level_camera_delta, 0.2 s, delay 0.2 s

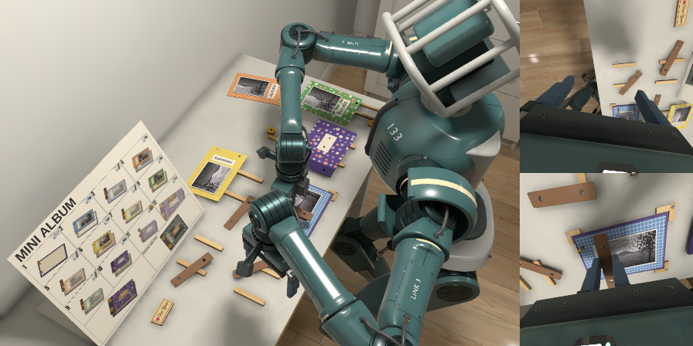R 65 1090 792, 0 100 -1, 49 1 87, 21. L 17 964 533, 1 100 -1, -68 1 73, 110. Base. Camera 1149, 0 77 63, 100 0 0

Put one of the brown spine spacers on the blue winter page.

R503501498500498500479 L500500500 B500500500
